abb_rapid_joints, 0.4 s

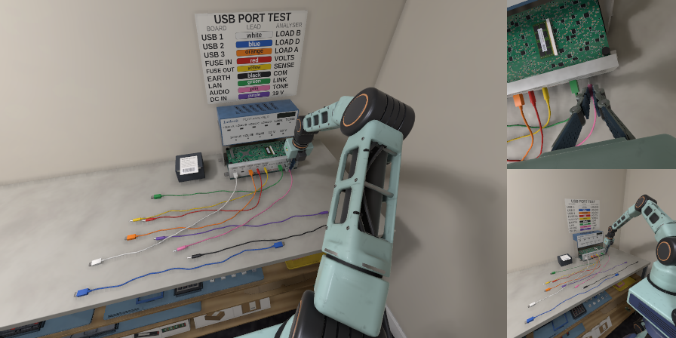R joints 38 57 28 77 -26 35 -6, 675 -219 907, 31 0 -95, 1 -100 0, 9. Torso joints 411. Base. Camera 1 115 1554, 72 -18 -67, -24 -97 0
MoveAbsJ [38.0,56.9,27.5,76.6,-26.2,35.2,-6.2], vmax, fine, tool0;
g_MoveTo 8.9;
Set_torso [410.9];
Set_base [0.0,0.0,0.0];

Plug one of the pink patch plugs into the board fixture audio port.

MoveAbsJ [37.8,57.3,27.5,75.9,-26.2,35.5,-6.2], vmax, fine, tool0;
g_MoveTo 0.4;
